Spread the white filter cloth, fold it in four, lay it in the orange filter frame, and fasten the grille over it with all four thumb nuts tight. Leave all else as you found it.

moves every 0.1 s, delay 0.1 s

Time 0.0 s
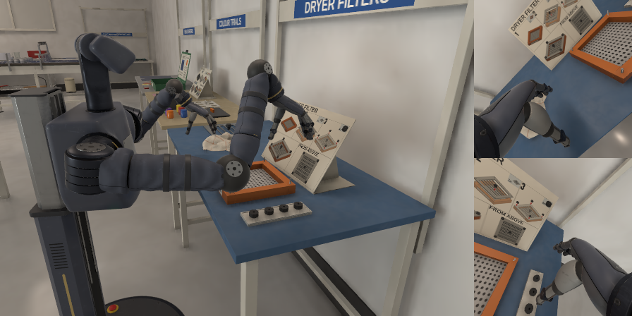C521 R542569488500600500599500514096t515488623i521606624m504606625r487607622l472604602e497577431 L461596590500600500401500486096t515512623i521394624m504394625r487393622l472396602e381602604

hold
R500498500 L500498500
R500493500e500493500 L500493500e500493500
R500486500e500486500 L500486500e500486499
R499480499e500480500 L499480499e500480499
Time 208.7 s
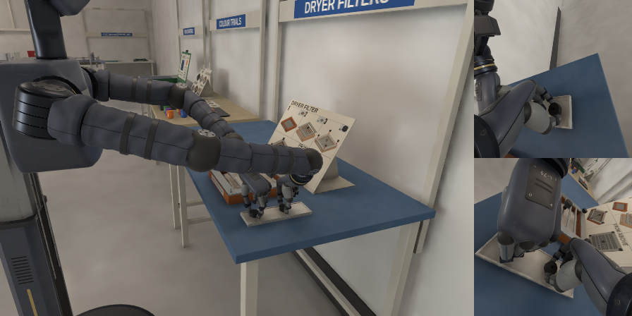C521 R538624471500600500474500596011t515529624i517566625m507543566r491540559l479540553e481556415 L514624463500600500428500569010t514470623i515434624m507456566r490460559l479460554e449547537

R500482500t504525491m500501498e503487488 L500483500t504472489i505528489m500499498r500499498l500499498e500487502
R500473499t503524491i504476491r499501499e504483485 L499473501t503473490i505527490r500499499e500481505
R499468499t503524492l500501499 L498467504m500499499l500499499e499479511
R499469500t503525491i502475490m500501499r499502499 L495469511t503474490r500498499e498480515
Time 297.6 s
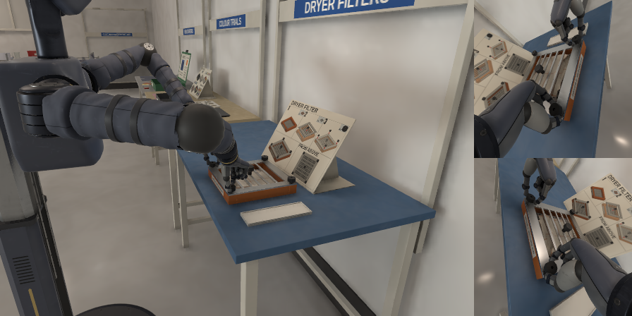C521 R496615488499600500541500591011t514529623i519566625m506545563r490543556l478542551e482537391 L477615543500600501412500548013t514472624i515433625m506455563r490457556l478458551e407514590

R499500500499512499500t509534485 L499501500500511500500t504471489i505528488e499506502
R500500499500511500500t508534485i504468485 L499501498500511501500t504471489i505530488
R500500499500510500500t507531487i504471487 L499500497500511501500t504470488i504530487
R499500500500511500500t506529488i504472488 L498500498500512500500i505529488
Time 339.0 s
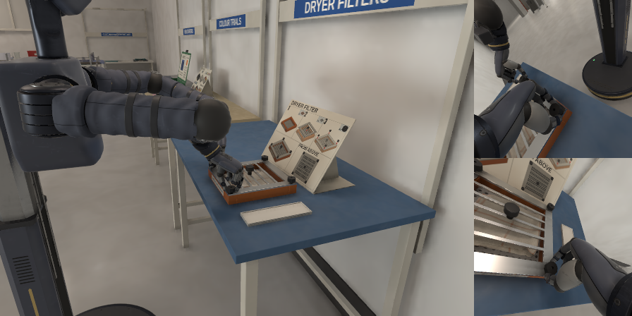C521 R496615489500600500600500496012t515528624i515565625m507545562r490543556l478542551e485539415 L477615543500600500513500599012t516472624i516435625m507455563r490457556l478458551e413541589

Rt510527490i505474490 Lt504470488i505531487
Rt509526490i504475490 Li505530487
Ri503474490 Lt504471489i505529488
R499498501500504500500t508529489i503471488 L499499500500504500500t503473490i505528489
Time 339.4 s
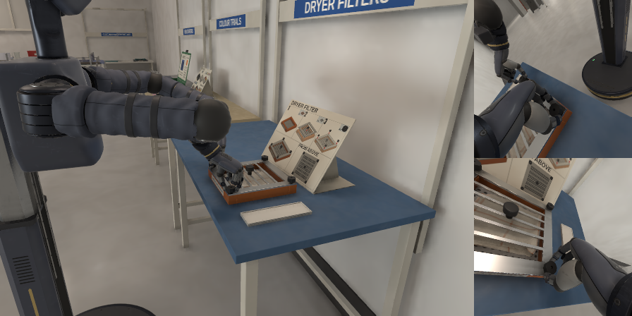C521 R496615488500600500600500496012t516528624i515566625m507545562r490543556l478542551e485539415 L477615543500600500513500599012t516472624i515435625m507455562r490457556l478458551e413541589

R499498500500519500500t508528489i505473489 L499499500500518500500i505527489e515499490
R499498500500530500500 L499500500500528500500t503474491
R499499501500521500500i502471488 L499500500500520500500t501475491i505526490
Rt511531487i502468486
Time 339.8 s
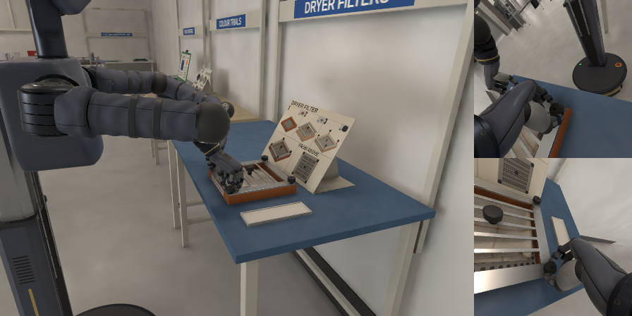C521 R496615488500600500595500469012t513528624i519565626m507545562r490543556l478542551e485542420 L477615542500600499539500592012t520472624i515435625m507455562r490457556l478458551e418542585

Rt514533486i503467485 Lt497476492
Ri504468485 L497500500501501501500t497472489i501530487
Rt514532486i505469486 Lt499468487i501533484
R498498499t513531487i505471488 Lt500466485i502534483
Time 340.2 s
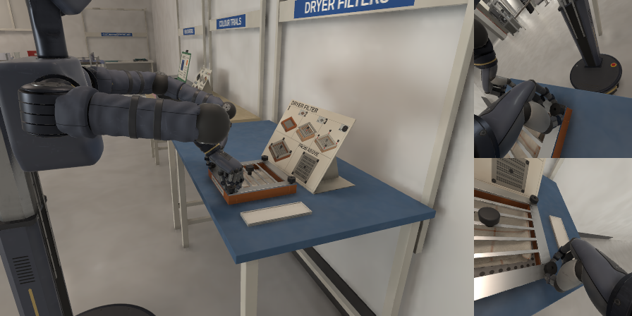C521 R496615489500600501594500467012t514528624i515565625m507545562r490543556l478542551e484543421 L477615542500600500541500591012t518472624i519435626m507455563r490457556l478458551e420542584

R498498499500505500500t513529489i505473490 L498499500500504500500t501467486i504533484
R498498499500520500500t512528489i504474490e498503514 L499499500500518499500t501468487i505532485
R499499501500530500500i502472488 L499499500500529500500t501470488i506530487
R500499502499521500500t512531487i502467485 L499500500500520500500t498471489i505529488
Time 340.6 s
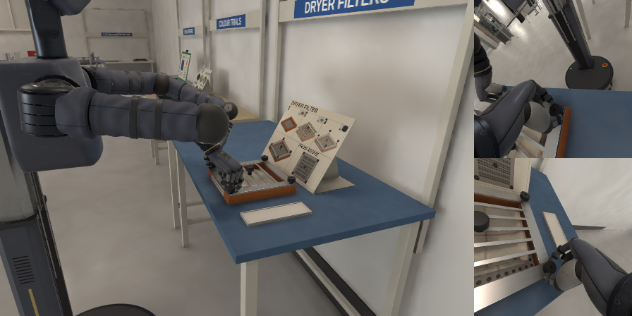C521 R496615488500600501586500450012t515528624i516566626m507545562r490543556l478542551e484543423 L477615542501600500557500582012t519472624i515435625m507455562r490457556l478458551e422542582

Rt512530488i506472489 L499500500501507500500t496472489i505528488
Rt512529489i505474490 Lt494473490i505527489
Rt511528489i504475490 Lt494474490
Rt511526490i504476491 Lt494473490
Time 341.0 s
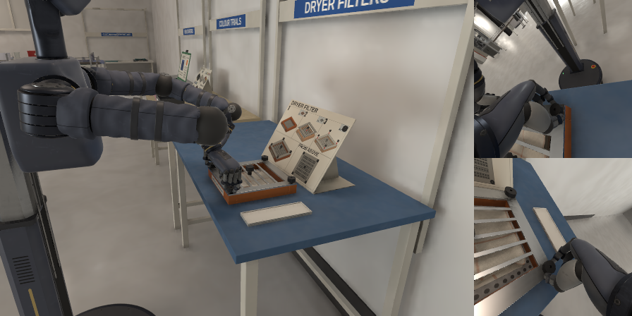C521 R495615488500600499580500440012t516528624i516565625m507545562r490543556l478542551e483545427 L477615542500600501566499575012t520472624i515435625m507455562r490457556l478458551e425543579

L499499501
R501498502501504499500t511525490i504477491 L499499501500504500500t494474490
R501498503501517499500 L499500501500517500500e511497490
R501499503500526500500 L499500501500526500500t494475491i505526490
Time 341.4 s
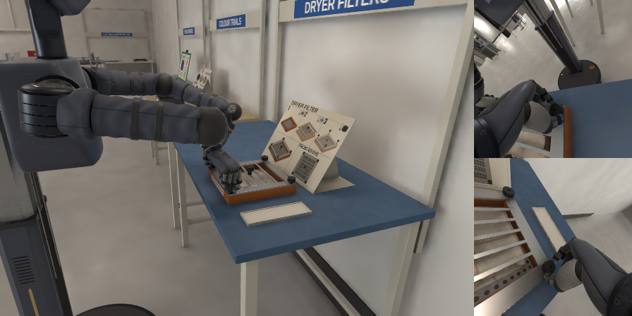C521 R495615488500600500576500435012t516528624i515565625m507545562r490543556l478542551e483546427 L477615542501600500571499571012t520472624i515435625m507455562r490457556l478458551e426543579

R502499503500519500500 L500499501500518501500
Rt514527490i504476491
L501500498t495472489i500527488
Rt515528489i505474490 Lt497469487i498527487
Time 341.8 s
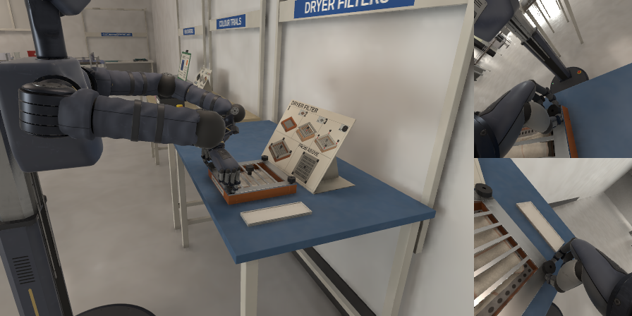C521 R495615488500600499561499421012t513529624i515565625m507545562r490543556l478542551e482549431 L476615544499600501584500555008t516471624i522440625m507455562r490457556l478458551e429542575

Lt500469487i500526487
Lt502472489i503525488
Rt511518494i499479493 L504499494499500499500t501481494i501517493
Rt502505499i497492498 Lt500494499i501505499
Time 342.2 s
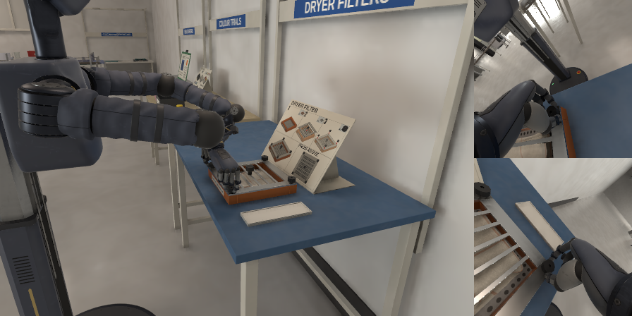C521 R495615487500600499561499421010t514530624i521566626m507545562r490543556l478542551e482549431 L475615544499600501584500554008t514471624i517440624m507455562r490457556l478458551e429542575

Rt499498500i499501500 L505499494499499499500t500501500i501499500
R502499502501499500500t500497500i500502500 L504499495500498499500t499502500i500498500
R501499501501498500500t501496500i500503500 L503499495500495499500t499503500i500498500
R501500500501495500500t501495500i500503500m500500501r500500501 L503499495499487499500t499504500i500497500m500500501
